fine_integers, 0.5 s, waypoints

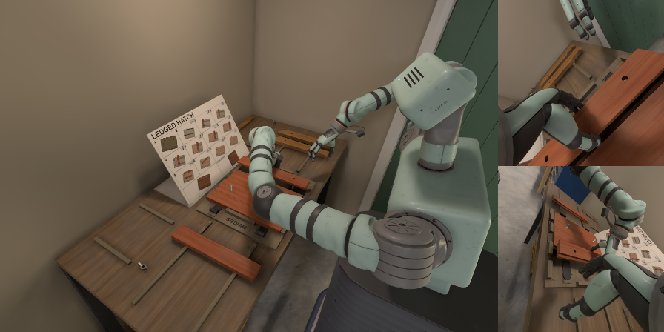R 389 -255 121, 0 0 -100, 65 76 0, 64, tips 12 1 104, 18 77 105, 3 78 105. L 540 -133 66, 0 11 -99, 2 99 11, 53, tips 14 -8 105, 18 -73 106, 3 -73 105. Base. Camera 191 628 713, 41 -68 -60, -85 -52 1
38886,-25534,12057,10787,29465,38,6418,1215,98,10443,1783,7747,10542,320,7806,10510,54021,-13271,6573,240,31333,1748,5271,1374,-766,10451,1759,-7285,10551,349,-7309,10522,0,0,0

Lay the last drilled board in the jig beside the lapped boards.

38857,-25544,12064,10785,29461,17,6430,1259,62,10439,1782,7733,10543,326,7864,10508,54061,-13430,4676,252,31337,1753,3811,1498,-2894,10152,1738,-5966,10466,364,-6491,10418,0,0,0
